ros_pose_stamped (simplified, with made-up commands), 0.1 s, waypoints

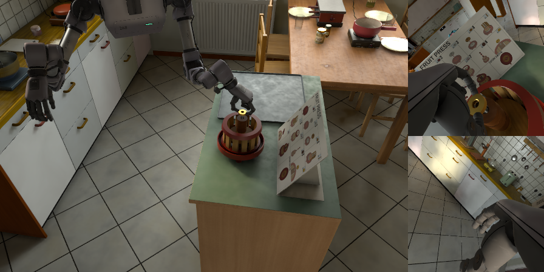R 500 -401 1168, 0 0 -100, 99 -17 0, 60, tips 15 9 125, 24 84 126, 5 84 125, -14 84 121, -36 84 110. L 546 371 1010, 2 3 -100, -59 -81 -4, 18, tips 15 -23 108, 23 -68 110, 5 -44 63, -12 -42 56, -28 -40 51. Base. Camera 1613 -79 1929, -72 18 -67, 27 96 -3
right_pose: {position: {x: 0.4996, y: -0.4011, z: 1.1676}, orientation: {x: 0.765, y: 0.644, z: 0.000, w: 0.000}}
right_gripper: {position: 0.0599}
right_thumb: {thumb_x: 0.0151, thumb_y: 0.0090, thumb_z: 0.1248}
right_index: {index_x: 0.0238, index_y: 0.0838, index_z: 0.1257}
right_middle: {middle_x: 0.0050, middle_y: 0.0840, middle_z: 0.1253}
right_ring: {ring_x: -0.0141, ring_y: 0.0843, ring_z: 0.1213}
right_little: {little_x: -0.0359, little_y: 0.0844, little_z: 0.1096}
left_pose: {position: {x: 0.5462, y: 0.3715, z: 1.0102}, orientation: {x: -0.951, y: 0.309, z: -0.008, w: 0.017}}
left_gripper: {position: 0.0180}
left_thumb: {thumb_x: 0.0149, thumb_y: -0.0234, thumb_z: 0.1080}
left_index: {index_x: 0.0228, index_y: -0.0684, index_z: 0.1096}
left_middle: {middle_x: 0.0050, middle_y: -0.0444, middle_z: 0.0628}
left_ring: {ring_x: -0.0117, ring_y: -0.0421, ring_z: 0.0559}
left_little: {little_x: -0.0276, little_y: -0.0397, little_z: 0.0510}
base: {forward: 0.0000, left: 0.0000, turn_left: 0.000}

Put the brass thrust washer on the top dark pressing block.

right_pose: {position: {x: 0.4991, y: -0.4005, z: 1.1673}, orientation: {x: 0.765, y: 0.644, z: 0.001, w: 0.000}}
right_gripper: {position: 0.0597}
right_thumb: {thumb_x: 0.0152, thumb_y: 0.0088, thumb_z: 0.1248}
right_index: {index_x: 0.0240, index_y: 0.0839, index_z: 0.1257}
right_middle: {middle_x: 0.0050, middle_y: 0.0833, middle_z: 0.1253}
right_ring: {ring_x: -0.0143, ring_y: 0.0836, ring_z: 0.1213}
right_little: {little_x: -0.0360, little_y: 0.0842, little_z: 0.1097}
left_pose: {position: {x: 0.5465, y: 0.3715, z: 1.0051}, orientation: {x: -0.951, y: 0.307, z: -0.006, w: 0.017}}
left_gripper: {position: 0.0034}
left_thumb: {thumb_x: 0.0158, thumb_y: -0.0279, thumb_z: 0.1066}
left_index: {index_x: 0.0224, index_y: -0.0644, index_z: 0.1079}
left_middle: {middle_x: 0.0050, middle_y: -0.0445, middle_z: 0.0628}
left_ring: {ring_x: -0.0116, ring_y: -0.0421, ring_z: 0.0558}
left_little: {little_x: -0.0272, little_y: -0.0389, little_z: 0.0516}
base: {forward: 0.0002, left: -0.0001, turn_left: 0.000}
